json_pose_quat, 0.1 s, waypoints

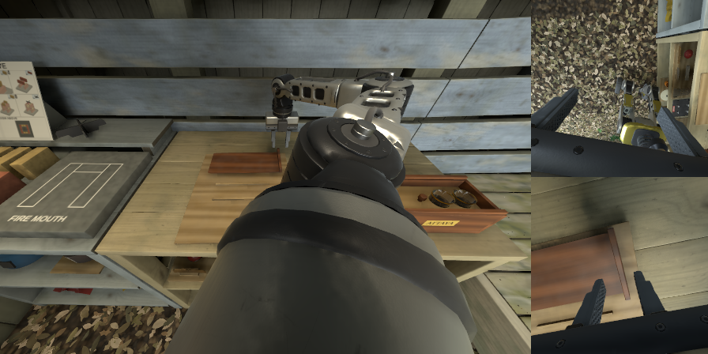R 218 -652 106, 0 0 -100, -93 -36 0, 40. L 361 258 506, 0 0 -100, 0 -100 0, 110. Base. Head -70 44. Camera 68 -77 498, 25 -68 -70, -94 -34 0
{"right": {"position": [0.218, -0.652, 0.106], "rotation": [0.000, 0.825, -0.565, -0.002], "gripper": 0.040}, "left": {"position": [0.361, 0.258, 0.506], "rotation": [0.000, -1.000, 0.000, 0.000], "gripper": 0.110}, "base": [0.000, 0.000, 0.000], "head": [-1.220, 0.769]}

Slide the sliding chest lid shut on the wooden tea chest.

{"right": {"position": [0.217, -0.649, 0.075], "rotation": [0.000, 0.823, -0.568, -0.001]}, "head": [-1.204, 0.769]}
